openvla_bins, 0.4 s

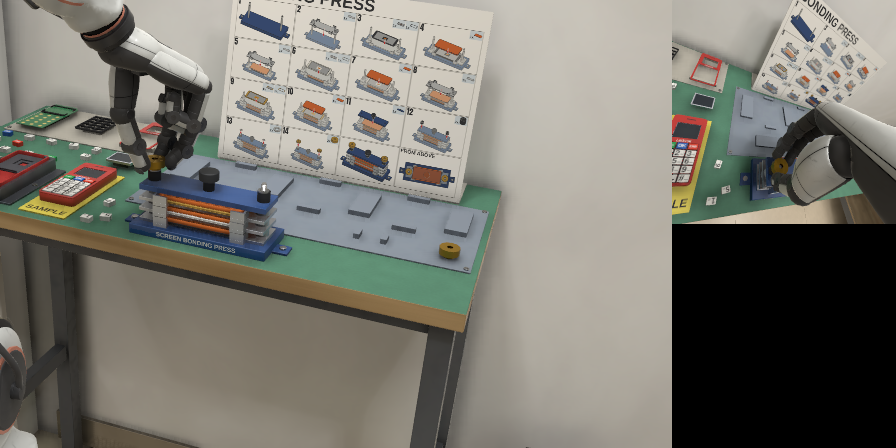R -248 -94 1128, -10 90 43, 70 -25 67, 18, tips 18 45 176, 34 84 178, 9 84 177, -14 61 80, -31 59 72. Base. Camera 523, 9 -90 -43

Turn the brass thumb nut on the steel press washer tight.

128 128 128 123 189 156 7 129 129 127 128 128 128 128 128 128 128 128 128 128 128 128 128 128 128
